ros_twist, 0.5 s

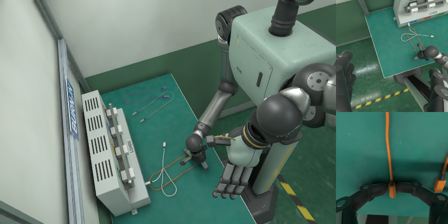R 306 -14 1, -16 -6 -99, 24 -97 2, 14, tips 0 -17 129, 23 102 129, 0 15 131, -23 102 129. L 378 271 546, 32 -18 -93, -36 -93 5, 126, tips 0 76 145, 23 -74 147, 0 -74 147, -23 -74 147. Base. Camera 555 506 1110, -15 -63 -76, -94 33 -10

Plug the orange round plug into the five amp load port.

right_twist: {linear: {x: 0.000, y: 0.000, z: 0.000}, angular: {x: 0.00, y: 0.00, z: 0.00}}
right_gripper: {position: 0.004}
right_thumb: {thumb_x: 0.000, thumb_y: 0.005, thumb_z: -0.005}
right_index: {index_x: 0.000, index_y: 0.000, index_z: 0.002}
right_middle: {middle_x: 0.000, middle_y: -0.013, middle_z: -0.005}
right_ring: {ring_x: 0.000, ring_y: 0.000, ring_z: 0.000}
left_twist: {linear: {x: 0.000, y: 0.000, z: 0.000}, angular: {x: 0.00, y: 0.00, z: 0.00}}
left_gripper: {position: 0.126}
left_thumb: {thumb_x: 0.000, thumb_y: 0.000, thumb_z: 0.000}
left_index: {index_x: 0.000, index_y: 0.000, index_z: 0.000}
left_middle: {middle_x: 0.000, middle_y: 0.000, middle_z: 0.000}
left_ring: {ring_x: 0.000, ring_y: 0.000, ring_z: 0.000}
cmd_vel: {linear: {x: 0.000, y: 0.000}, angular: {z: 0.000}}
